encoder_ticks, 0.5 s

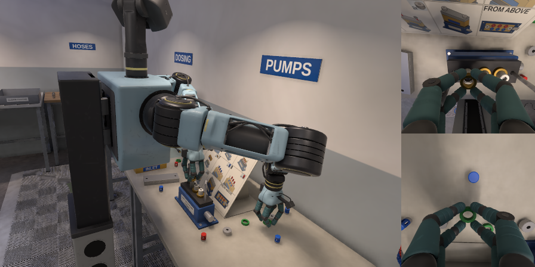R joints 84 46 -116 98 -99 61 56, 451 -215 844, 0 0 -100, -100 0 0, 7, tips 19 -12 131, 19 11 131, -19 11 131, -19 -12 131. L joints 92 22 -111 129 -101 73 18, 271 32 934, -1 1 -100, 0 -100 -1, 5, tips 19 11 131, 19 -10 131, -19 -11 131, -19 11 130. Torso joints 745. Base. Camera -144 -723 1410, 48 82 -32, 87 -49 5
3007,2571,727,3165,919,2741,2680,7,19,-12,131,19,11,131,-19,11,131,-19,-12,131,3096,2298,781,3516,893,2880,2256,5,19,11,131,19,-10,131,-19,-11,131,-19,11,130,745,0,0,2048

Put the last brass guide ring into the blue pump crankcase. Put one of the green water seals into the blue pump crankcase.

3007,2571,727,3164,919,2741,2680,5,19,-11,130,19,10,130,-19,10,130,-19,-10,130,3089,2299,772,3515,879,2874,2258,3,19,11,130,19,-9,130,-19,-9,130,-19,10,130,745,0,0,2048
